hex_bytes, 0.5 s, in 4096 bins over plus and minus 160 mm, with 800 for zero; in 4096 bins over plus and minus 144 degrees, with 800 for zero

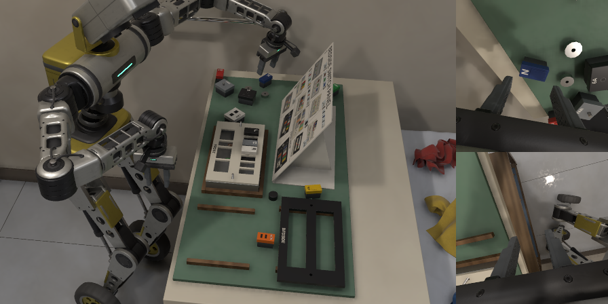R -187 1181 1175, 0 100 0, -99 0 12, 40. L 152 1222 1806, -17 97 17, -71 0 -71, 60. Base. Camera 1311, 1 67 74, 100 -1 0

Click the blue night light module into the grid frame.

800800800800800800A3383080188F801800807757800800800
